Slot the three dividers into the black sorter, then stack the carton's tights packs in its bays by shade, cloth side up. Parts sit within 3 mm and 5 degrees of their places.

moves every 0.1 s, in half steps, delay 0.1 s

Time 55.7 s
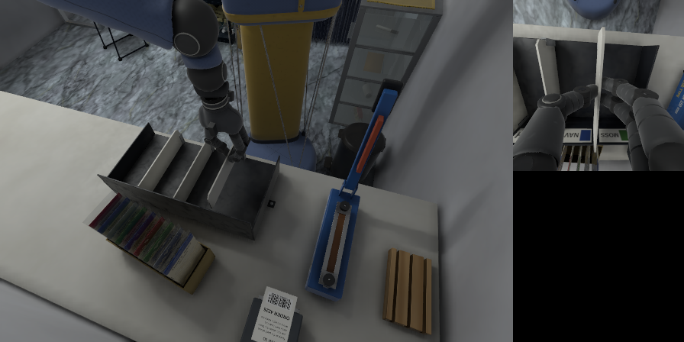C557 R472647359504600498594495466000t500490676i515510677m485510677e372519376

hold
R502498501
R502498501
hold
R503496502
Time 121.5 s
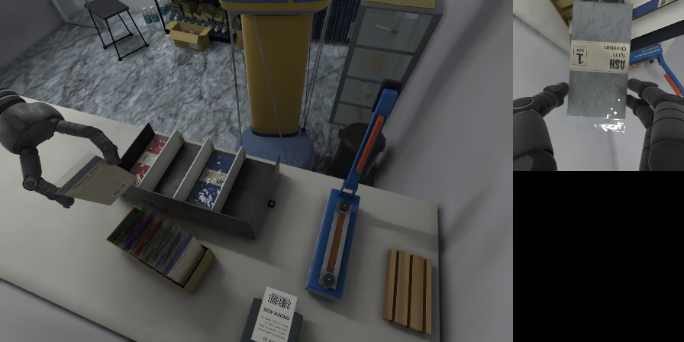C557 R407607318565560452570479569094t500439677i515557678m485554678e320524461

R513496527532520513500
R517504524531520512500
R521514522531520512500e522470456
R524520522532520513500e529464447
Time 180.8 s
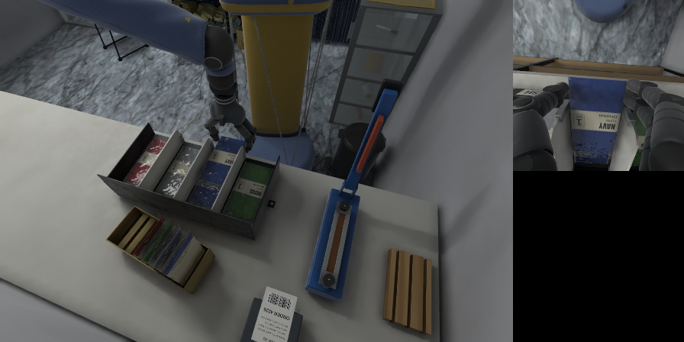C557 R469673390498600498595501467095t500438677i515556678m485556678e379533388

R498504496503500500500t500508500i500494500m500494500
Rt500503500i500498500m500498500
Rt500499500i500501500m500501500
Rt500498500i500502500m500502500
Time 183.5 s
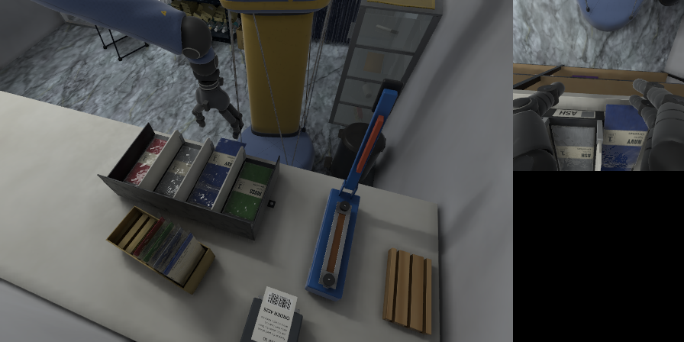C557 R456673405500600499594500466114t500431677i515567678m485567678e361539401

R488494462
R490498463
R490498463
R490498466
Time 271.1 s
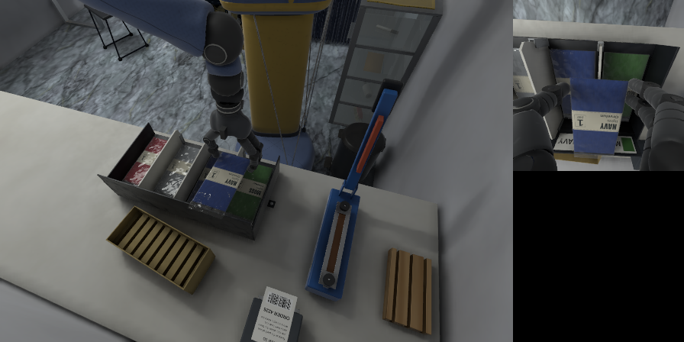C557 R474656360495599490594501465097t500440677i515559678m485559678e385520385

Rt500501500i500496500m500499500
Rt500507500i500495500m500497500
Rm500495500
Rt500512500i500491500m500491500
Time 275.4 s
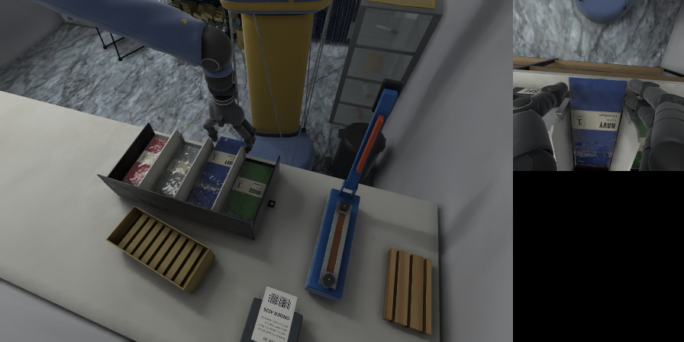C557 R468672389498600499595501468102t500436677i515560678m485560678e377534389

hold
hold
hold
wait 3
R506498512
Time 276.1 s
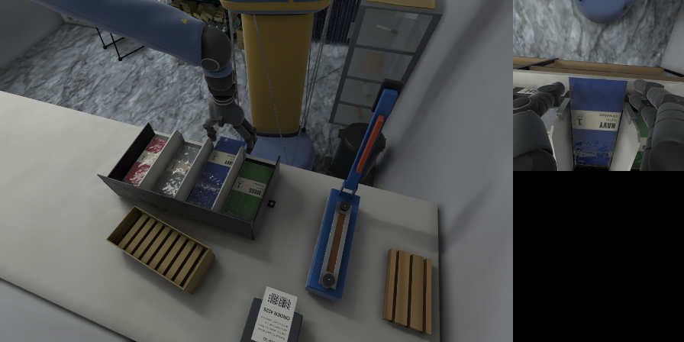C557 R468672389498600499595501468114t500431677i515567678m485567678e377534389

R510498527
R518498550500502500500e507508493
R521500570501502498500e510510493
R502500576
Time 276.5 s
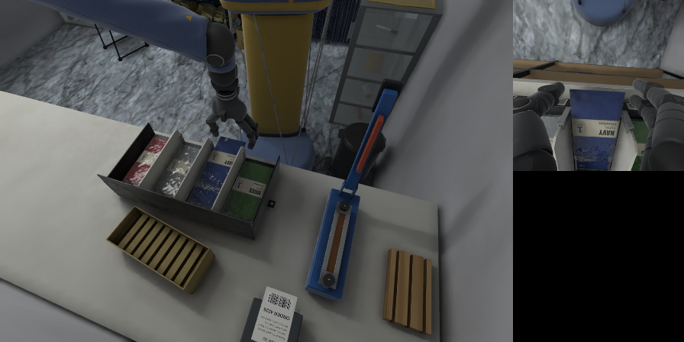C557 R471672398499600499594501467114t500431677i515567678m485567678e379535388

R474500570
R444498551
R426498531
R438498504e423490553
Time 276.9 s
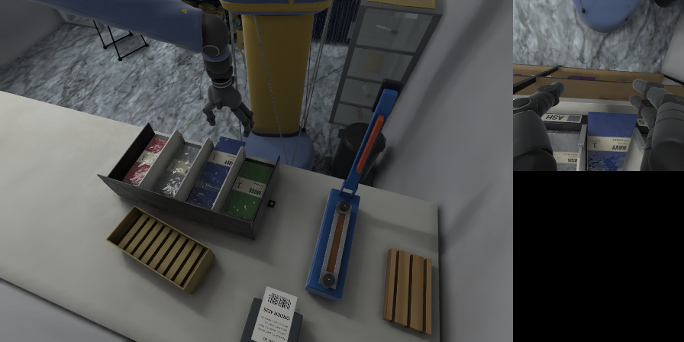C557 R461673409499600499594500467114t500431677i515567678m485567678e368537395

R464498482e457488533
R486498465e477488515
R492500463e482496514
R491494461e481490513
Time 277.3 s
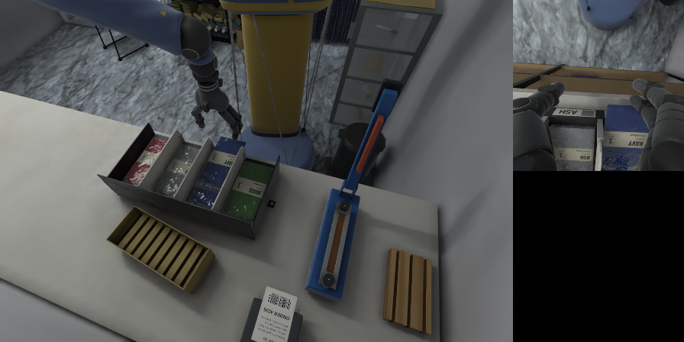C557 R456673404499600499594500467114t500431677i515567678m485567678e363536399

R488498465e482492512
R488500465e482494514
R488496465e483494510
R488498465e487494508
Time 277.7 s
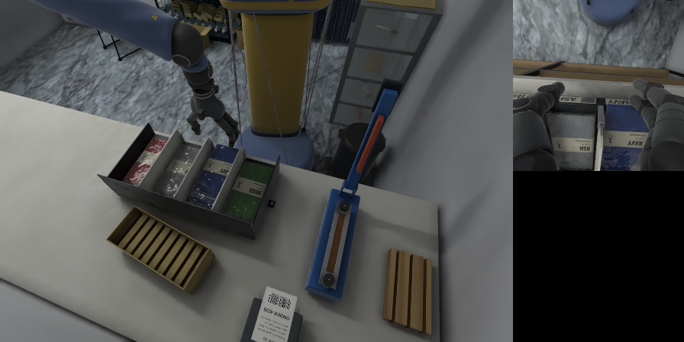C557 R453672395499600499594500467114t500431677i515567678m485567678e361533401

R490500466
R494494471
R496498482
hold
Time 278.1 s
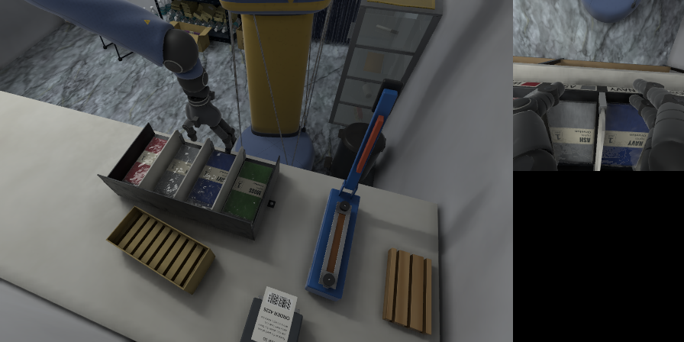C557 R451673389499600499594501467114t500431677i515567678m485567678e360532402

hold
hold
R502490501t500493500i500507500m500507500
R503480502t500487500i500514500m500515499
R504462505t500481501i500520501m500518501
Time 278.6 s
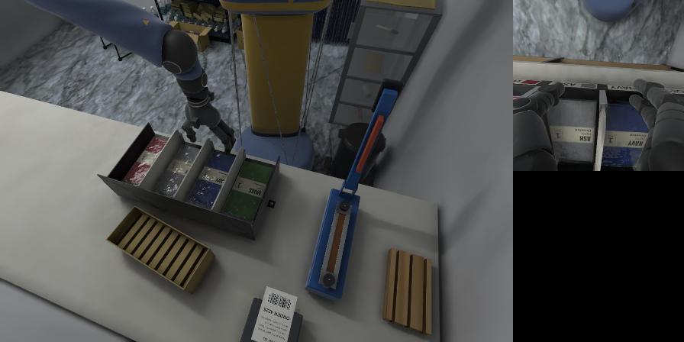C557 R450672389499600499594501467116t500430677i515568678m485568679e360532402

R503448507t500487501i500513501e490468510
R504432505i500508500m500508500e489452512
R503420502t500496499i500504499m500505499e487444515
R502410494t500496499e487440518
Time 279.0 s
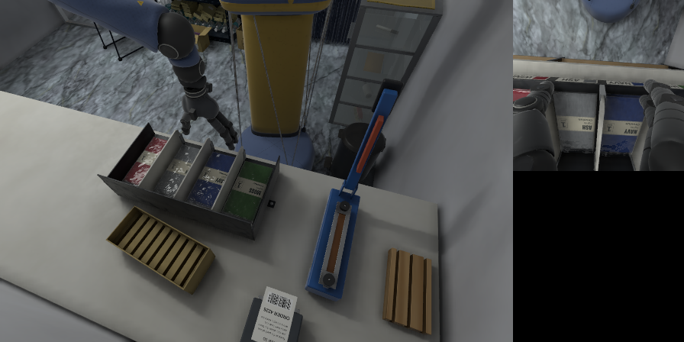C557 R451663390499600499594500467152t500412678i515587679m485587679e358525403

R499414487e485446521
R497412473e486444522
R496412465e489444522
R493410455e488444523
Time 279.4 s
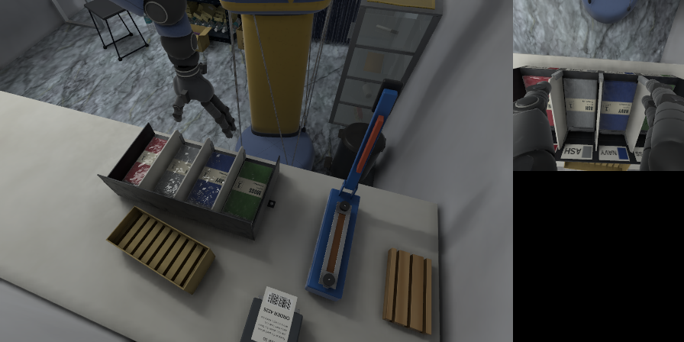C557 R450645387499600499594500467152t500408677i515590678m485590678e356513407

R492412453e488450523
R493422458e493456520
R495436467e497466515
R498456476e497478510
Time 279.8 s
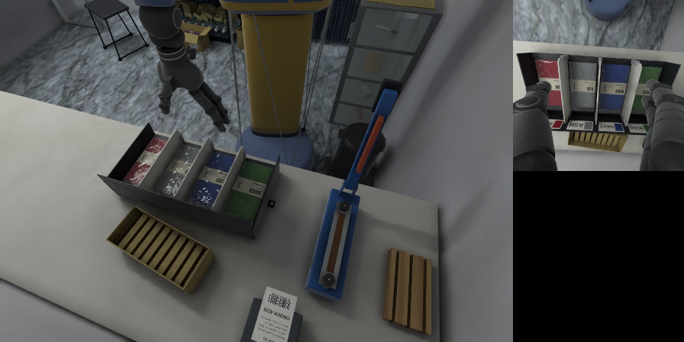C557 R448625377499600499594500467152t500408677i515590678m485590678e355499412

R499472484
R501486496
hold
hold
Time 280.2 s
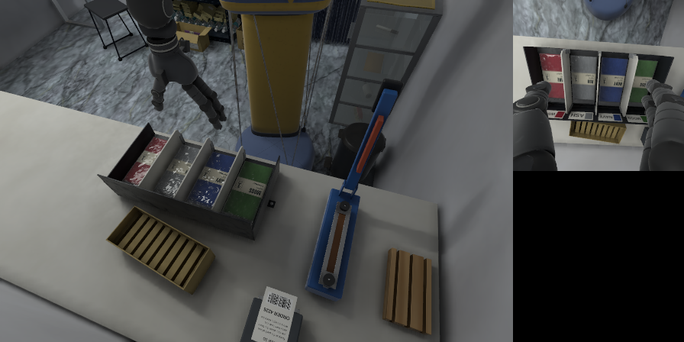C557 R447620374499600499594500467152t500408677i515590678m485590678e355497413

hold
hold
hold
hold
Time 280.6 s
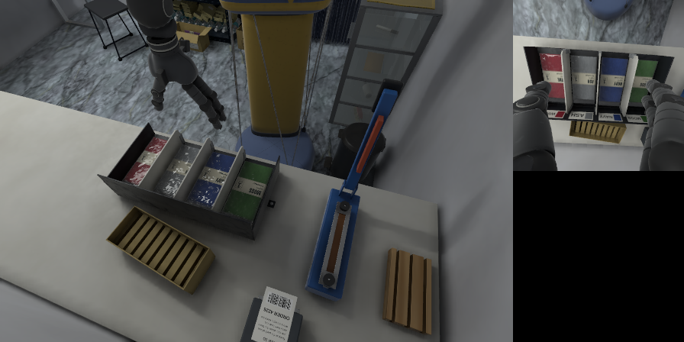C557 R447621374499600499594500467152t500408677i515590678m485590678e355497413

hold
hold
hold
hold
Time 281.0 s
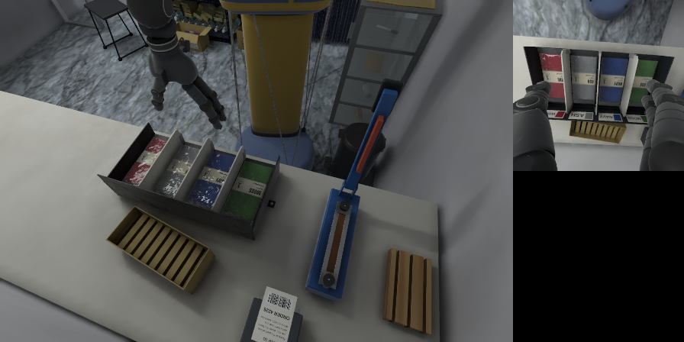C557 R447621374499600499594501467152t500408677i515590678m485590678e355497413

done
